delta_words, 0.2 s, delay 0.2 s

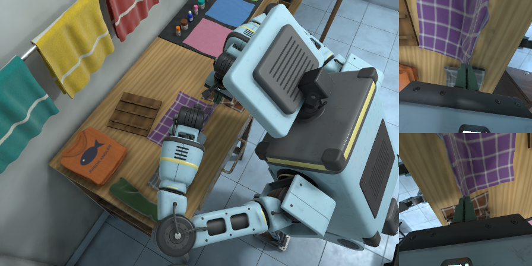R 51 924 645, -13 99 8, -85 -15 51, 2. L -64 923 450, -13 99 8, 85 16 -50, 2. Base. Camera 1811, -1 88 48, 100 2 0

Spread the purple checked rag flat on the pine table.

R right 41 down 42 near 24 tipnear 3 tipright 5 open 1 L right 41 down 43 near 25 tipnear 3 tipright 5 open 1 B500500500
